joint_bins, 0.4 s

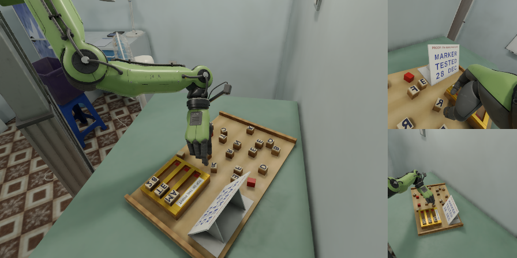R joints -4 37 75 -97 134, 282 -552 887, 3 -19 -98, -73 -68 11, 18, tips 15 23 124, 15 70 126, 7 43 74, -10 40 66. Torso joints 893. Base. Camera 46 -919 1361, 37 67 -64, 84 -54 -8

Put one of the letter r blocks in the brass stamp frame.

139 125 99 154 119 48 128 128 128 128 128 128 128 128 128 128 128 128 128 128 128 128
